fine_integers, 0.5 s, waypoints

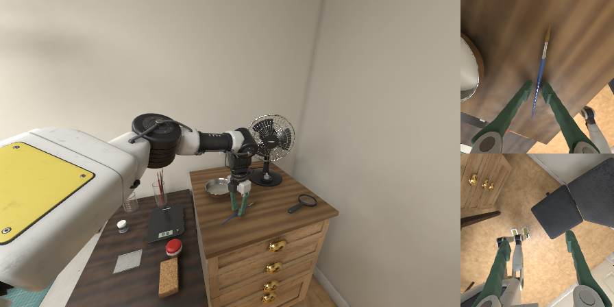R 404 -373 1173, 0 0 -100, 0 -100 0, 124. L 719 245 915, 0 0 -100, -40 -92 0, 22. Camera 222 41 1407, 83 41 -38, 44 -90 0
40413,-37304,117345,31405,-3,8,12400,71946,24450,91524,30719,-6376,-17,2200

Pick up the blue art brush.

40448,-37336,117312,31417,2,2,12400,76929,22300,90865,30740,-6422,-9,2200
